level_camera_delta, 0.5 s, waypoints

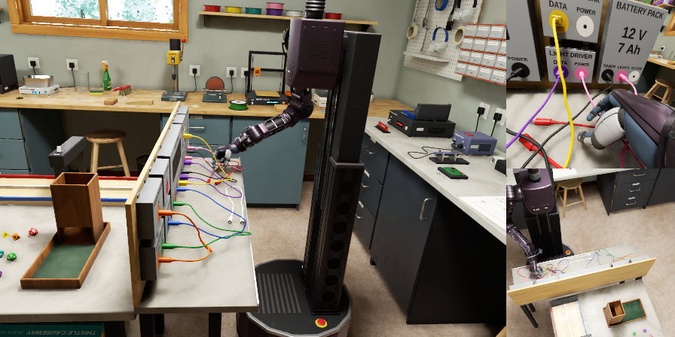R -112 574 1414, -29 83 -48, -91 -9 40, 11, tips 13 22 105, 13 56 105, 6 36 62, -8 33 56, -18 33 50. Base. Camera 611, 2 38 93, 100 -6 0

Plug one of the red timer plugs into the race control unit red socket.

R498507499500497500499t500499500i500500500m500500500r500500500l500500500 B500499500
